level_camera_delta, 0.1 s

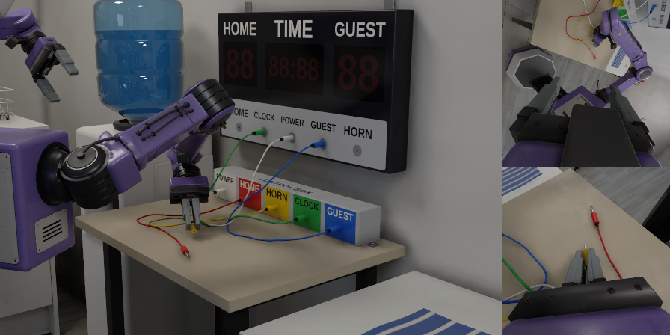R -141 469 1531, 15 65 -75, -98 0 -20, 11. L -483 155 1715, 57 71 -41, 60 -70 -38, 94. Camera 1305, 0 21 98, 100 0 0

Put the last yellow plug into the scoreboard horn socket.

R503474502500477500489 L500500500
